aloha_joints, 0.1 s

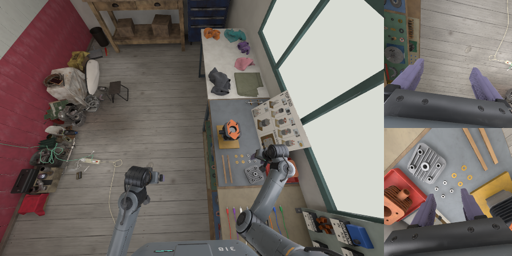R joints -1 -7 41 100 -42 -97 26, 351 -414 194, 0 0 -100, 43 90 0, 52. L joints -29 7 -11 135 2 -105 12, 250 200 288, 0 0 -100, 0 100 0, 94. Torso joints 778. Base. Head -2 66. Camera 219 -2 1008, 40 -1 -92, -3 -100 0
[-0.506, 0.119, -0.198, 2.359, 0.026, -1.840, 0.205, 1.00, -0.013, -0.116, 0.717, 1.741, -0.731, -1.686, 0.456, 0.55, 0.778, 0.000, 0.000, 0.000, -0.027, 1.156]

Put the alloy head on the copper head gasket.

[-0.506, 0.120, -0.199, 2.359, 0.026, -1.840, 0.206, 1.00, -0.112, -0.066, 0.723, 1.665, -0.703, -1.531, 0.486, 0.46, 0.778, 0.000, 0.000, 0.000, -0.027, 1.156]
